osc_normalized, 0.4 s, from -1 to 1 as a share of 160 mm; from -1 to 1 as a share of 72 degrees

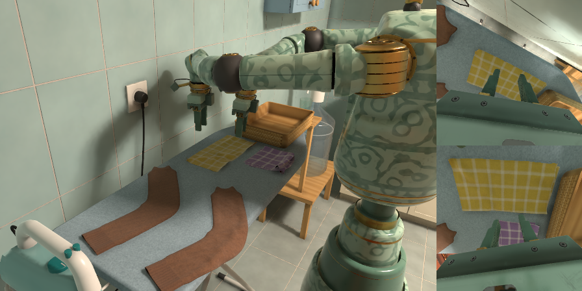R 450 98 974, 6 0 -100, 29 -96 2, 40. L 580 150 977, -2 -3 -100, 30 -95 2, 40. Base. Camera -80 973 1416, 52 -73 -44, -81 -59 3

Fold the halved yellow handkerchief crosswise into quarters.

[0.009, 0.041, -0.097, 0.000, 0.000, -0.035, 0.27, -0.022, -0.029, -0.042, 0.000, 0.000, -0.028, 0.27, 0.000, 0.000, 0.000]
